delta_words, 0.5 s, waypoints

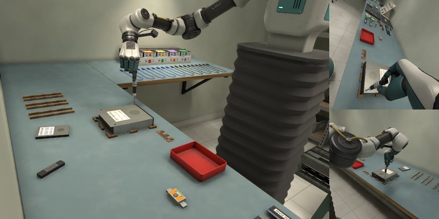R -99 266 917, 4 100 -7, 15 -7 -99, 3, tips 18 34 124, 15 62 125, 7 44 66, -9 41 58, -20 39 54. Base. Camera 1226, 4 40 92, 100 -9 0

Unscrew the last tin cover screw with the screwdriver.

R up 3 near 4 ccw 14 close 3t500510497i502488496m500500500r500500500l501500500 B500500500
